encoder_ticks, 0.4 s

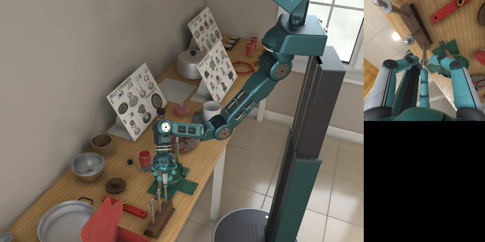R joints -24 33 78 39 -98 114, 497 259 1009, -1 0 -100, 18 -98 0, 29, tips 0 -23 153, 20 12 152, -20 11 152. Torso joints 812. Base. Camera 328 1305 2144, 7 -79 -61, -100 -10 0
1778,2423,2937,2495,929,3341,29,0,-23,153,20,12,152,-20,11,152,812,0,0,2048

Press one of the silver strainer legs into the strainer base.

1778,2406,2868,2490,997,3285,30,0,-24,152,20,12,152,-20,12,152,812,0,0,2048
